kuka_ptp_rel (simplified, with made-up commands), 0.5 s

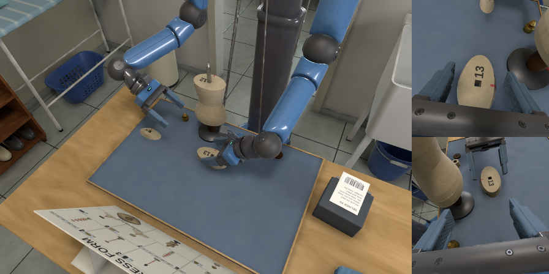R joints 22 3 82 53 -105 74, 422 -164 129, 0 83 -55, 100 0 0, 89. L joints -6 8 65 54 -74 80, 454 -2 56, 0 -79 -62, -100 0 0, 79. Torso joints 835. Base. Camera 930 278 821, -53 -33 -78, -48 88 -5

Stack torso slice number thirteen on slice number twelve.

R: PTP_REL {A1 0.02, A2 -0.05, A3 0.09, A4 0.01, A5 -0.02, A6 0.00}
L: PTP_REL {A1 0.10, A2 1.47, A3 -5.25, A4 0.94, A5 2.12, A6 -3.31}
